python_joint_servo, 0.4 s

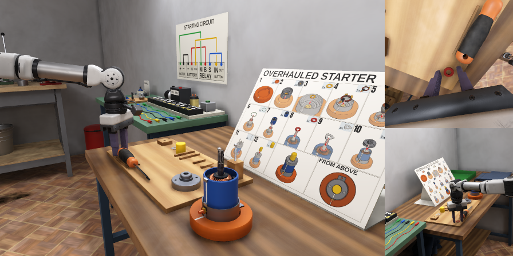R joints -69 93 98 108 90 81 29, 702 121 24, 1 -1 -100, -93 -37 -1, 37. Torso joints 608. Camera 241 -568 298, 74 63 -25, 64 -77 -2
arm.servo_j([-1.198, 1.621, 1.713, 1.892, 1.569, 1.410, 0.503])
arm.gripper.move(0.037)
torso.move(0.608)

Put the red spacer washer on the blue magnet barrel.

arm.servo_j([-1.201, 1.637, 1.693, 1.896, 1.549, 1.424, 0.504])
arm.gripper.move(0.019)
